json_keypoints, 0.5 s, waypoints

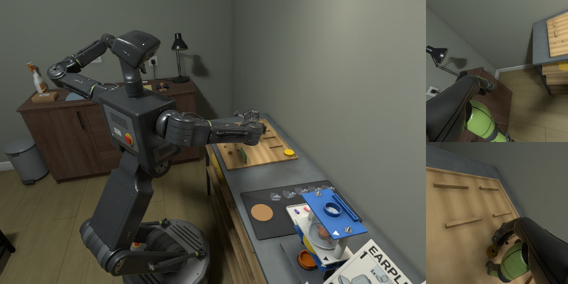R 665 -133 27, -1 0 -100, 100 5 -1, 38, tips 15 20 124, 24 73 125, 6 73 125, -10 40 66, -21 39 60. L 314 484 384, 0 0 -100, -100 0 0, 96, tips 15 12 123, 21 -106 124, 4 -106 125, -13 -107 122, -28 -104 102. Base. Camera -415 -793 815, 61 57 -55, 67 -74 -3
{"right": {"points": [665.9, -132.8, 147.3, 636.0, -134.0, 27.6, 693.6, -131.3, 27.0], "thumb": [14.8, 20.3, 124.1], "index": [23.7, 72.9, 125.2], "middle": [6.2, 73.0, 125.0], "ring": [-9.6, 40.3, 66.0], "little": [-21.2, 39.1, 59.8]}, "left": {"points": [314.2, 484.0, 504.3, 256.1, 483.8, 384.3, 372.1, 483.9, 384.2], "thumb": [15.0, 12.0, 123.1], "index": [21.1, -105.7, 124.2], "middle": [4.0, -106.2, 125.3], "ring": [-12.5, -106.9, 121.5], "little": [-28.1, -104.4, 102.2]}, "base": [0.0, 0.0, 0.000]}

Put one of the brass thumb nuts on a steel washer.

{"right": {"points": [665.0, -132.2, 137.8, 638.0, -134.3, 17.9, 690.7, -131.7, 17.6], "thumb": [14.9, 25.6, 124.1], "index": [23.6, 68.9, 125.1], "middle": [6.3, 69.0, 125.0], "ring": [-9.6, 40.3, 66.1], "little": [-21.0, 39.1, 59.9]}, "left": {"points": [314.1, 483.9, 504.3, 256.0, 483.8, 384.3, 372.0, 483.8, 384.3]}}
